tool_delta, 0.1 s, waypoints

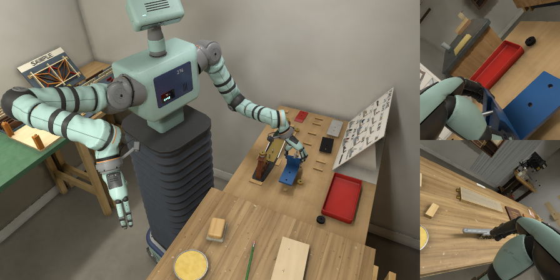R -250 661 531, 1 100 0, 29 0 -96, 81, tips 13 -10 103, 18 89 104, 3 90 105. L 328 967 1031, 0 100 0, -88 0 48, 52, tips 14 -8 105, 20 -72 106, 5 -72 106. Base. Camera 1081, -3 63 77, 100 5 0

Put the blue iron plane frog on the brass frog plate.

R498500501 L412573489501500500486t501473495i499514499m500515497 B500500500
